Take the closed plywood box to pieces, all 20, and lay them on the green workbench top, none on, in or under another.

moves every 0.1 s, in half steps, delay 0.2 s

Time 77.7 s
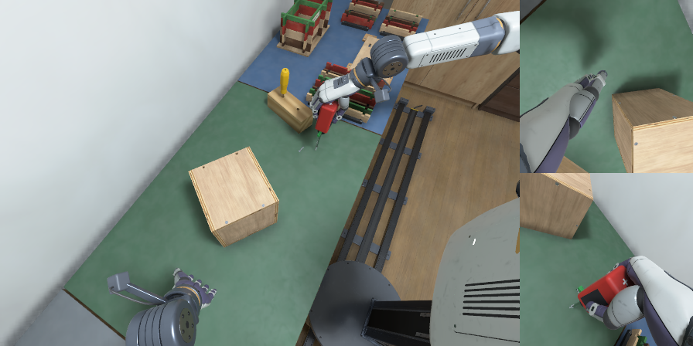C562 R546648376499600500400499509033t529524623i519575625m503568625r488567622l473569609e651584376 L466645274535546582540414532029t556396574i527357597m504347602r482355597l461380588e489610165

R488502476
R486502475
R482502470
R482500470
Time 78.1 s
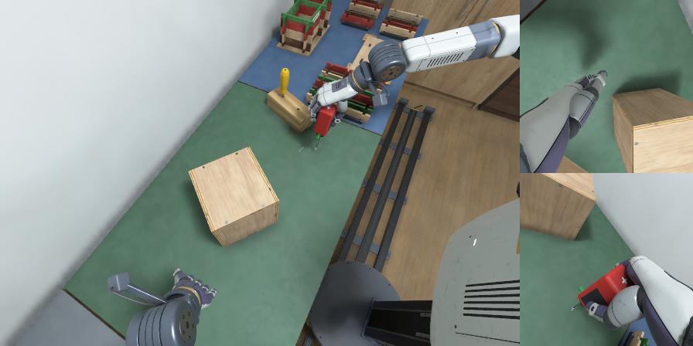C562 R544648372500600500400500509033t530524623i519575625m503568625r488567622l473569609e650587376 L466644274535546582540414532029t556396574i527357597m504347602r482355597l461380588e489610165

R482494470
R482484470
R480460464
R479442460
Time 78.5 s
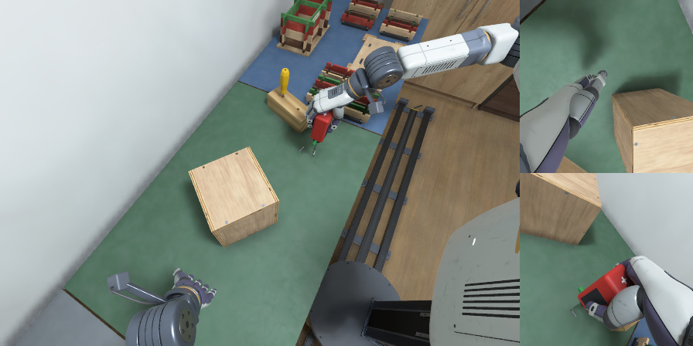C562 R541648367500600500400500510033t530524623i519575625m503568625r488567622l473569609e647591377 L466645274535546582540414532029t556396574i527357597m504347602r482355597l461380588e489610165

R484450469
hold
hold
hold
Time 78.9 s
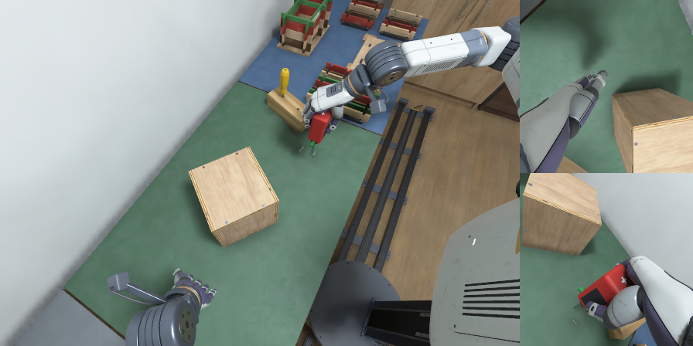C562 R538640361499600500400500510033t530524623i519575625m503568625r488567622l473569609e643594378 L466645274535546582540414532029t556396574i527357597m504347602r482355597l461380588e489610165

hold
hold
R490482485e485504505
R478466471
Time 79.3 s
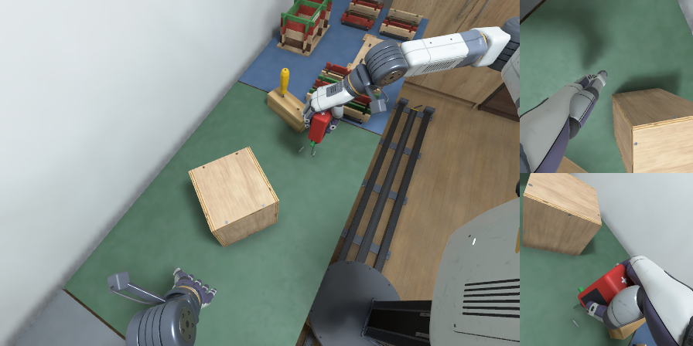C562 R538640362499600500400499510033t530524623i519575625m503568625r488567622l473569609e643594378 L466644274535546582540414532029t556396574i527357597m504347602r482355597l461380588e489610165

R464444452498500501500
R456434443497500500500t497536486m501486494
R451424434
R448420431497500500500
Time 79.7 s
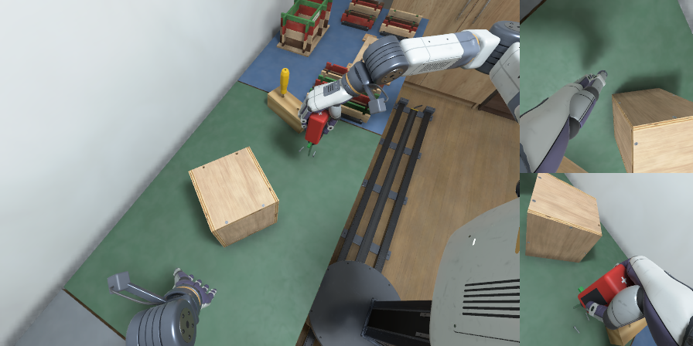C562 R531630353499600499400499510033t530524623i519575625m503568625r488567622l473569609e634599380 L466644274534546582540414532029t556396574i527357597m504347602r482355597l461380588e489610165

R448420431
R448420431496500501500
R448422431
R448422431
